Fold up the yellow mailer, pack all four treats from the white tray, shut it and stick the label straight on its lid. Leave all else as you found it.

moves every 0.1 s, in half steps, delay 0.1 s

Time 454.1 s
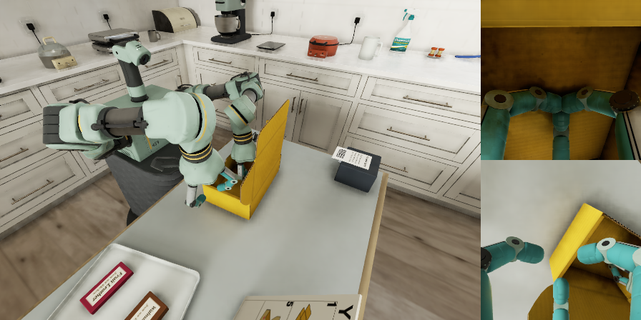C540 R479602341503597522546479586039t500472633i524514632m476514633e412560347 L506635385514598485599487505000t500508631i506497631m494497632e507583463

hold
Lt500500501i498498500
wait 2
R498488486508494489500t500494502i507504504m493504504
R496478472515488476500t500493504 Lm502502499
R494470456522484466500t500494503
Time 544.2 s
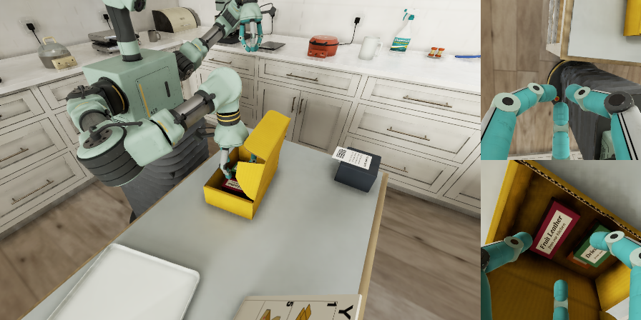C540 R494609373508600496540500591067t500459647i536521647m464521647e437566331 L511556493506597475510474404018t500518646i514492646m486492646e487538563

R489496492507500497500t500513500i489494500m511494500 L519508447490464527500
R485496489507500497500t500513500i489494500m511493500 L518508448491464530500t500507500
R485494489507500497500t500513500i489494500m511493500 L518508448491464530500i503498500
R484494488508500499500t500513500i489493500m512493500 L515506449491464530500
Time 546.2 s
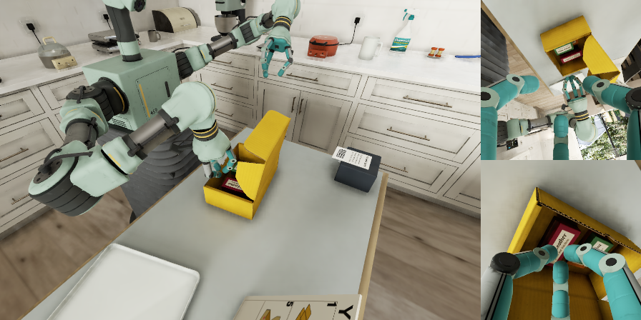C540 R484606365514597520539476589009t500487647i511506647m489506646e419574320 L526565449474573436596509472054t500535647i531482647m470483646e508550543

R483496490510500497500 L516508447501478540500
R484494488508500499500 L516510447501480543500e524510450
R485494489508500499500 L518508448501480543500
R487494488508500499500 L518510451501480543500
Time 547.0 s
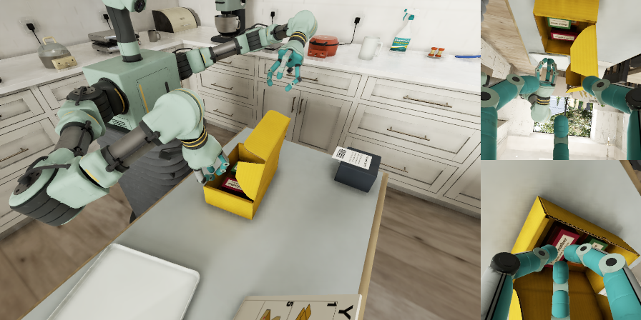C540 R480605361516594530538466586009t500487647i511506647m489506646e411577317 L532568432459557429583555496055t500535647i531482647m470483646e515555528

R491494486508498499500 L516510450503480544500
R493494485508498499500 L516510450501480543500
R493494485508500499500 L516510450501480543500
R495496484507500497500 L516510450501480543500
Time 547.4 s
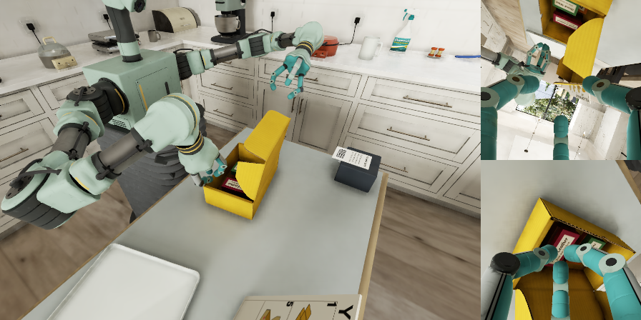C540 R479604358517592535537461584009t500487647i511506647m489506646e408578316 L535570423454547425567574505055t500535647i531482647m470483646e518559521

R493494485507500497500 L516510450501480543500
R495494486507500497500 L516510450501480543500
R497494488507500497500 L515510452501480543500
R497496490507500497500 L515510452501480543500
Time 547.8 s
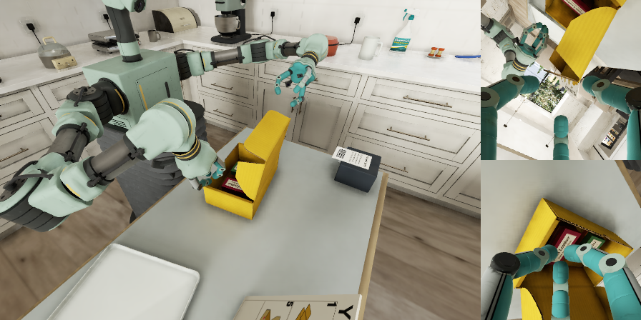C540 R478604356518590539537457583009t500487647i511506647m489506646e405579315 L538572414452536420545588513055t500535647i531482647m470483646e520563514

R496496492506500499500 L515510452501480543500
R497496493506500499500 L514510453502482541500
R497496493 L513508458502484538500
L508506471501488526500
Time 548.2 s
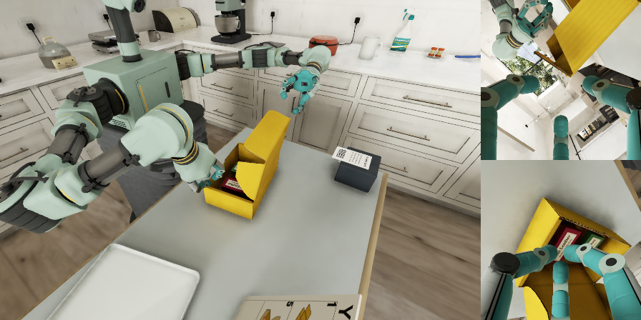C540 R478603354519589542536454581009t500487647i511506647m489506646e404579315 L541574406454525415520596518055t500535647i531482647m470483646e521568508

hold
hold
L496496502
hold
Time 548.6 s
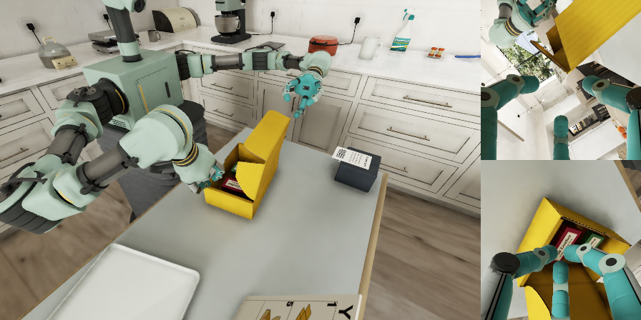C540 R478603354519589542536453581009t500487647i511506647m489506646e403579315 L542574403455522413511598519055t500535647i531482647m470483646e521570506

hold
R498514503 L490502480
R498530503 L482506457
R498546503 L471510434
R499550502 L466510424
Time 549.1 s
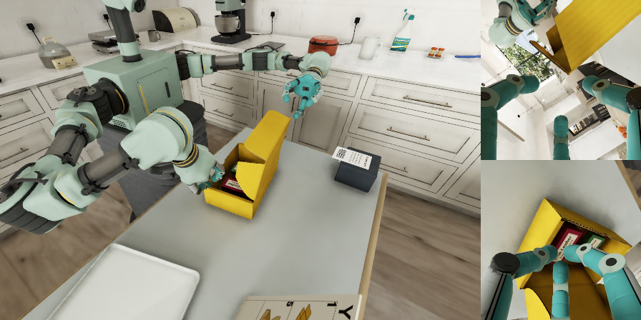C540 R478605354519589542536454581009t500487647i511506647m489506646e403580315 L541575400455522413511598519055t500535647i531482647m470483646e521570504

R498544503 L463510421
R499536504 L463510424
R498526506 L468508435
R501522506 L473508448t500496500i496502500m503502500
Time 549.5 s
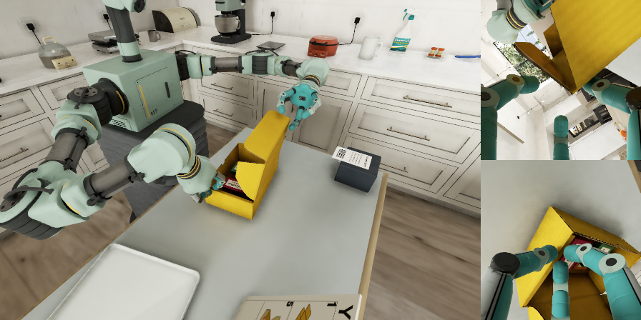C540 R478613354519588543536453581009t500487647i511506647m489506646e402585315 L536577387455522413511598519055t500535647i531482647m470483646e521571495

R501518506 L479506470498502496500t500496499i495503499m504502499
R501518506i501499500 L485506489496502492500t500489497i486508496m514508496
L489506502494504488500t500499500i499500500m501501500
L491506509492502487500t500493498i491505497m509505497
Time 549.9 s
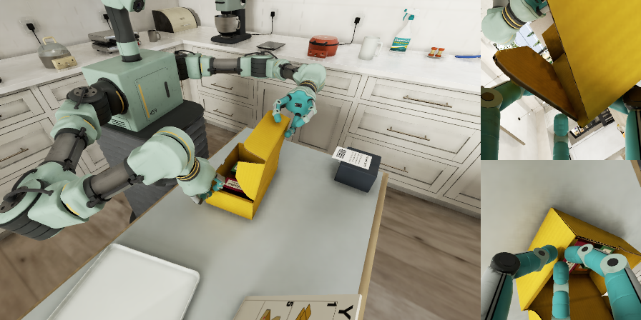C540 R477614354520588543536453581010t500487647i510508646m489507646e401585315 L532578380455522414513597518043t500530645i525486645m475486645e521572490

Ri501498501 L490504510492504487500t500501502i502499502m498499502
L487504511491504486500t500498500i497502500m503502500
Ri501497502m499499502 L482504512490504480500t500489496i486509494m514508494
L477504515487502471500t500479490i474516485m526515485
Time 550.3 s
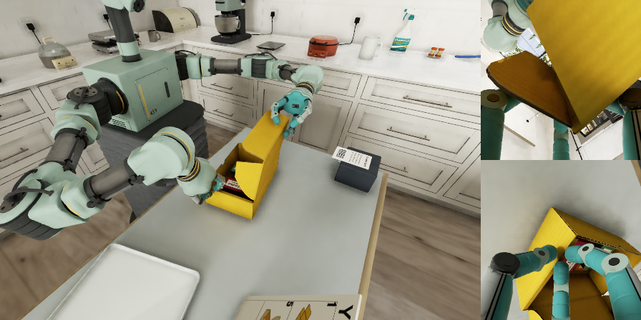C540 R478614354520588543536453581010t500487647i511508646m489507646e401586315 L530579381455521413521597513035t500527646i521487645m478488645e521574492

L470502518485502462500t500482492i478515487m521512488
L464502519483502458500t500492498i493508496m507503498
Ri502497501 L459506520484504457500t500502503i503503502m496495505
L455508522486504455500t500504504i505501503m494494506
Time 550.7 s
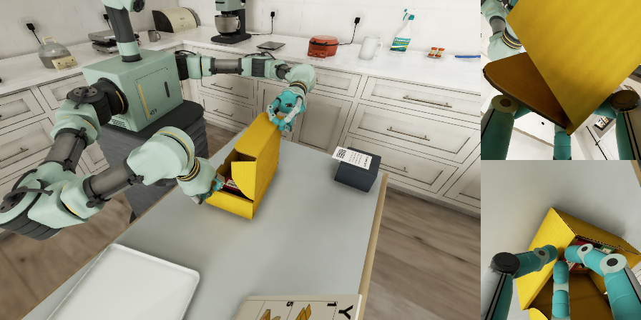C540 R478614354520588543536453581010t500487647i511507646m489506647e401585315 L526580383458523412539592505001t500511640i504493639m495500637e522575498

L452512522487502453500t500506503i507499503m492494505e500490542
Ri502497501m498500501 L450512521487502453500t500507502i512496505m489492505e498490543
L452512519487502456500t500510503i516495506m488492505
Ri503497501m498501501 L455510517489502460500t500509502i516496506
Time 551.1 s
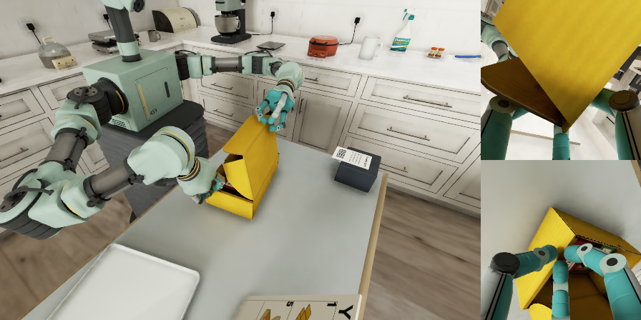C540 R478614354520588543536453581009t500487647i511507646m489506646e401586315 L519581387463525410562578497014t500517644i507488641m487493643e521574506

L469506512493502473500i515498505
Lt500502501i514500504
Ri503497502m498501502 Li512502503
Li510503502m499500500
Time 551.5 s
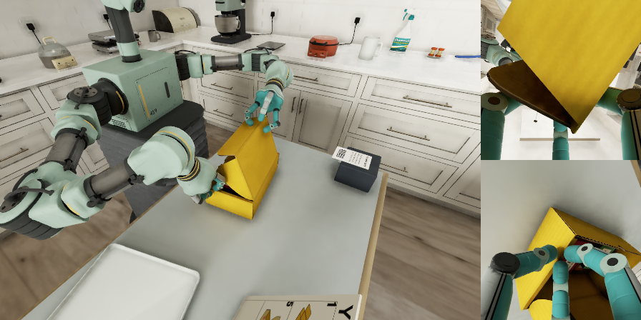C540 R478614354520588543536453581010t500487647i511507646m489506646e401586315 L513582389467527409575566492036t500526646i520483647m478487647e521573511

Li508505501
Li505506500
Li503506500
Ri504496502 Li501505499
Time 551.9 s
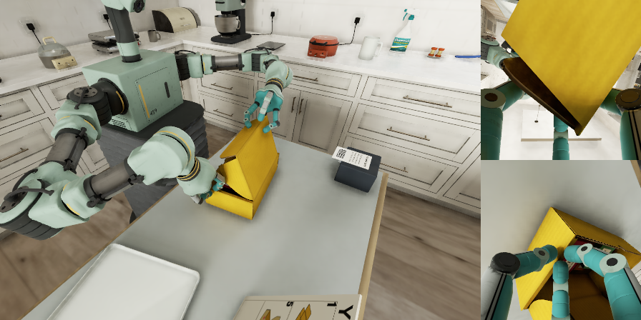C540 R478614354520588543536453581010t500487647i511507646m489506646e401586315 L513582389467527410575565492040t500526647i527485648m478487647e521573511

Rm497502502 Lt500500499i500505499
Li499505499
L493506503499500492500i499504499m499499500
L481514509495502479500i498504499
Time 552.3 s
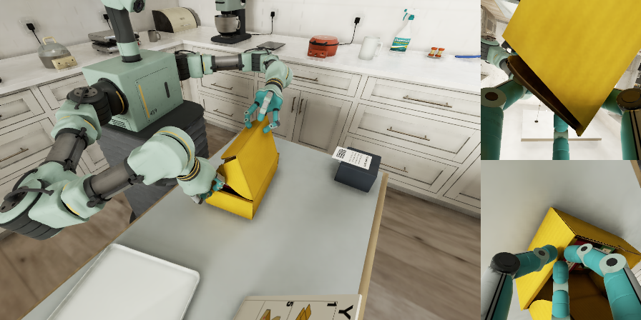C540 R478614354520588543536453581010t500487647i511507646m489506646e401586315 L513582389467527410575565492039t500527646i527487648m478487647e521573511

R501518506499500502500i505496502 L468522514493502465500t500501500
L461526516493502458500i498503499
R499510502 L460528518493502455500m499500500
R497492498 L460528518493504455500i499503499
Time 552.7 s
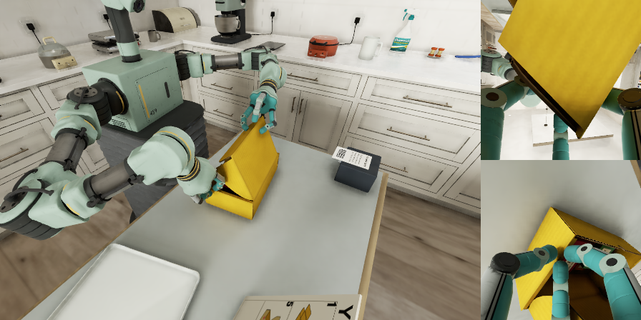C540 R478614354520588543536453580009t500487647i511507646m489506646e401586315 L509585390471529409585552489039t500527646i525487647m477486647e521571514

R487478481 L460530521493506455500t500502501i500502499m499499500
R470466456m497502502 L462532519493508455500
R454454434i499501500m500500499 L464534519493510455500t500502501i502502499m499499500
R443448425i497503499m502499499 L465536517493510455500
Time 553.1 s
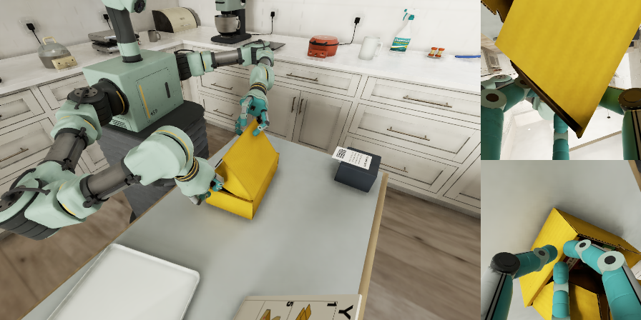C540 R476612351519588543536453581013t500487647i515503648m487508648e400584314 L503590393476531408595528485040t500529647i523486646m476486647e520565517

R444440427i497503498m502499498 L468538517494512456500t500502500i503502500
R451432435 L468536517495512459500i503502500
R459430448i499501499 L475530514496510468500t500501499i503502500
R468438462 Lt500500499i503502500
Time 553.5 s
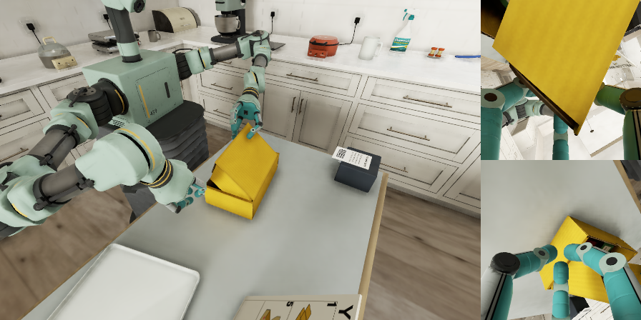C540 R467603339520588543536453581010t500487647i512506647m489507647e391578313 L498596395478533408597503478043t500531647i524486646m475485647e518555516

R478456476
Li501500500m502501499
L499500504501500498500t500495499i496502499m506504498
R499496502 Lt500491498i491505498m511506496
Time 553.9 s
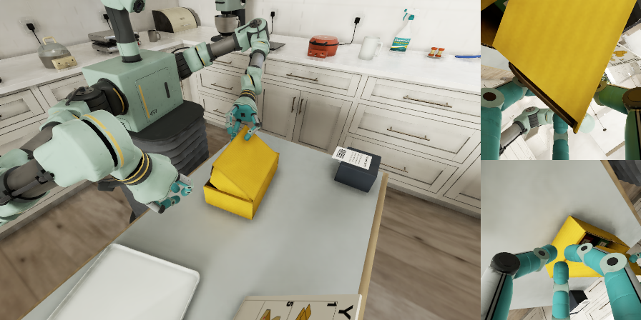C540 R463595333519588543536453581010t500487647i511506646m489507646e388573313 L496598396479534408597495475044t500532646i525486646m475485647e516546513

Lt500488496i487508495m513508494
Lt500491497i491507497m508505497
Lt500493498i496505499m502501500
Lt500497500i502502501m497498503
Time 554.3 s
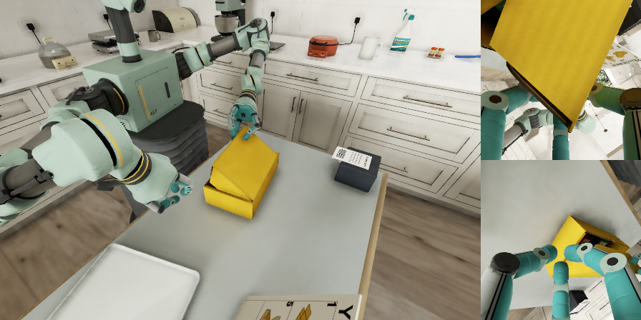C540 R463595333519588543536453581010t500487647i511506646m489507646e388573313 L496598396479534409597494475025t500527645i516488643m488493642e516546513

R499498504 Lt500498500i503501501m495497503
R499498504 Lt500499500i504501501m495497502
Li505500501m496498501
R499496504 Lt500501500m497498501
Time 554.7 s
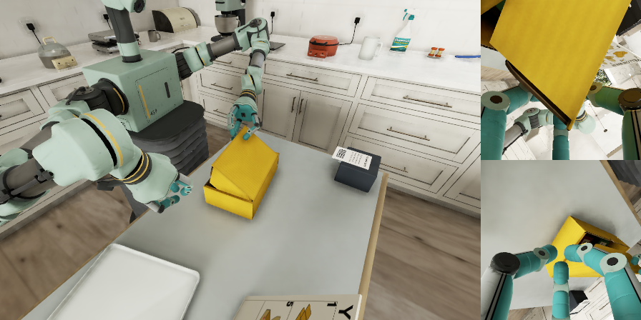C540 R463595333519588543536453581010t500487647i511506646m489507646e388573312 L496598396479534409597494475030t500527646i517487644m483490645e516545513

Li505500501m497498501
hold
Lt500499500i503501501
Li503501501
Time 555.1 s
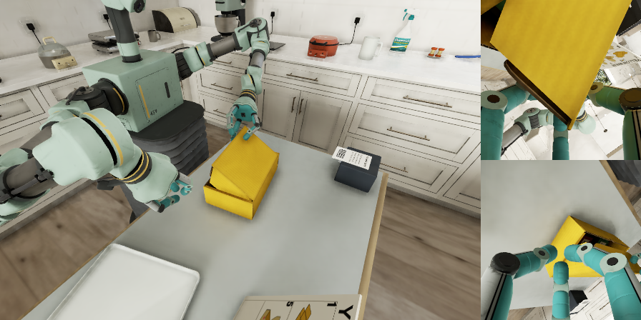C540 R463594333519588543536453581010t500487647i511506646m489507646e388573313 L496598396479534409597494475035t500528646i520486645m480488646e516545513

L493506503501500496500
L488518506499504487500t500500501i504501501m498499500
L481530509499502484500i503501501m497499500
L480536510502498494500t500499500i503501501m497499501
L479534509507492507500t500501500i505500501m497498501e500492473
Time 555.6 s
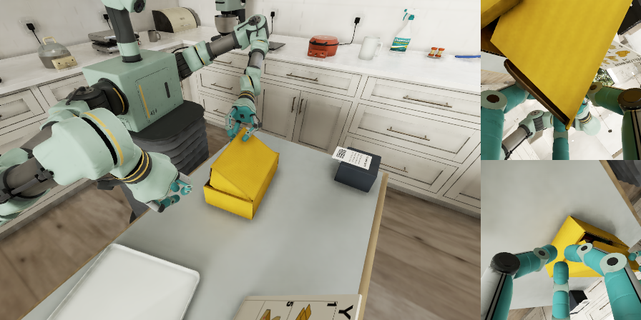C540 R463594333519588543536453581010t500487647i511506646m489507646e388573313 L495600397479535409596489474037t500528647i521485646m478487646e515542510

L476534510508490516500e506508482
L477528508508490516500e508514486
L483518507t500501499i501500500e505510489
Le504508495
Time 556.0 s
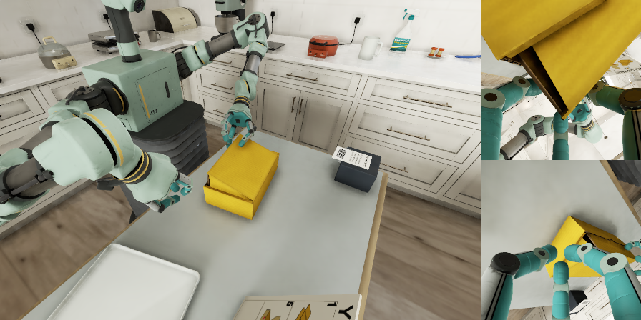C540 R463595333519588543536453581010t500487647i511506646m489507646e388573312 L492606398482538409598495479042t500530647i525485647m476486647e514541506

L495500504t500498499i499500500
hold
Lt500497500
L498500503i501500500m498499500
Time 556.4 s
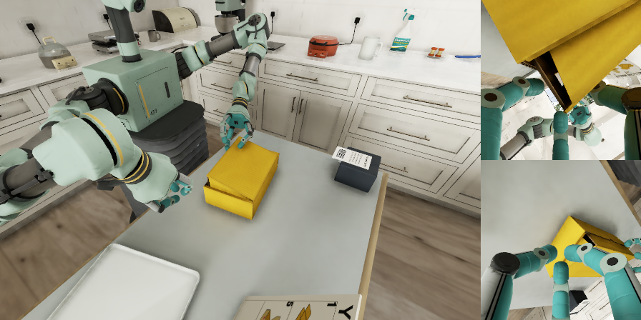C540 R463595333519588543536453581010t500487647i511506646m489507646e388573312 L491607398482538409598497480043t500531647i525485647m476486647e515541505

L494508505t500497499
L488520506503500500500t500498499i501499500e505512489
L485528507502500497500i501499500e508518486
L486532505504500495500e509524484
L489532505502500494500e511528488
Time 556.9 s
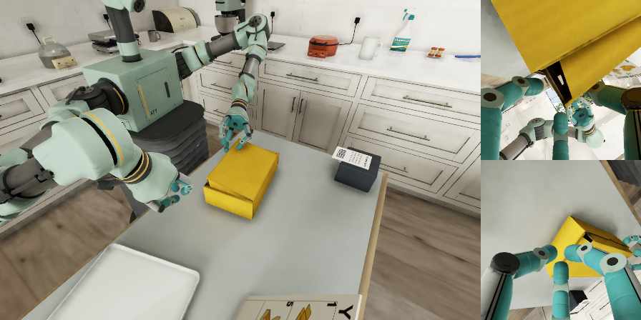C540 R463594333519588543536453581010t500487647i511506646m489507646e388573312 L490610399482539410598497480045t500530646i526485647m474485647e515542504

L493528503e510528490
L494518501e507520493
L497506500501500498500t500499500e504512498
L499484504e499498509
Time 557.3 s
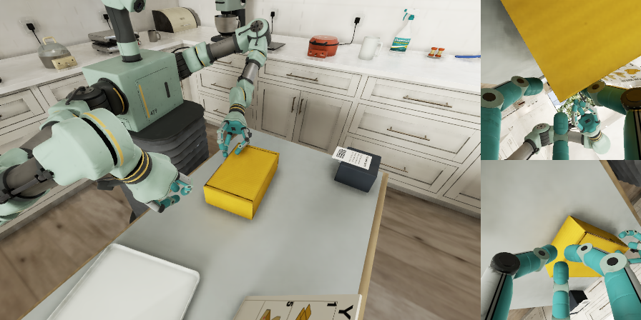C540 R463595333519588543536453581010t500487647i511506646m489507646e388573313 L488615399483541410598494480045t500530646i526485647m474485647e516545502

L500460507e494482523
L505438521t500501500e486468544
L507426535
L510424551
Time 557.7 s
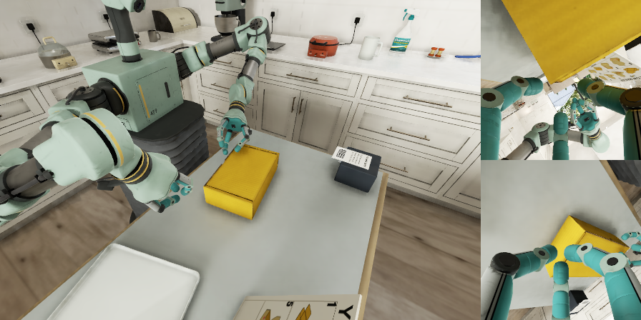C540 R463595333519588543536453581010t500487647i511506646m489507646e388573313 L489611400484541410598494480044t500529646i526485647m474485647e515543505

L513428561
L511440560
L509454549
L505470531
